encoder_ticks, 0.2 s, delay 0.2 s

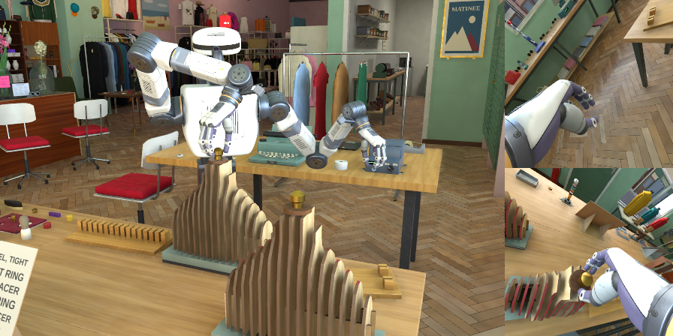R joints 132 9 -121 89 103 -94 125, 557 -80 358, 0 0 -100, 50 -87 0, 40, tips 15 19 124, 24 75 125, 6 74 125, -10 40 66, -22 40 59. L joints -25 37 66 132 53 -100 11, 284 547 206, 0 0 -100, -88 -47 0, 23, tips 15 -28 124, 23 -66 126, 6 -66 125, -10 -40 66, -22 -39 60. Torso joints 674. Base. Camera 1807 -250 637, -94 20 -26, 21 98 -1
3545,2153,667,3059,3217,978,3469,40,15,19,124,24,75,125,6,74,125,-10,40,66,-22,40,59,1761,2469,2803,3545,2647,909,2169,23,15,-28,124,23,-66,126,6,-66,125,-10,-40,66,-22,-39,60,674,0,0,2048

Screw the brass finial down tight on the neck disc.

3524,2355,748,3246,3021,1221,3030,40,15,19,124,24,75,125,6,74,125,-10,40,66,-21,40,59,1761,2470,2804,3546,2647,908,2170,23,15,-27,125,23,-66,126,6,-66,125,-10,-40,67,-21,-39,60,674,0,0,2048
